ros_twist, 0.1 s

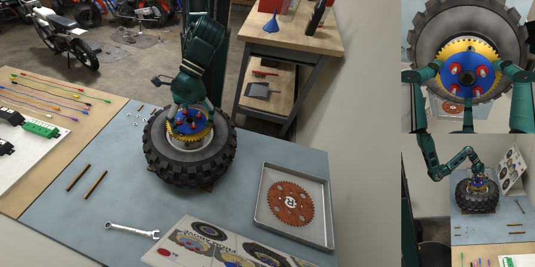R 423 57 200, 1 0 -100, -85 52 -1, 103, tips 0 -61 153, 51 30 152, -51 30 153. Base. Camera 811 174 615, -63 -13 -77, -22 98 1

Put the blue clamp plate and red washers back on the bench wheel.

twist: {linear: {x: -0.004, y: -0.007, z: 0.006}, angular: {x: 0.00, y: 0.00, z: 0.00}}
gripper: {position: 0.108}
thumb: {thumb_x: 0.000, thumb_y: -0.019, thumb_z: -0.001}
index: {index_x: 0.009, index_y: 0.010, index_z: -0.001}
middle: {middle_x: -0.007, middle_y: 0.009, middle_z: -0.001}
cmd_vel: {linear: {x: 0.000, y: 0.000}, angular: {z: 0.00}}
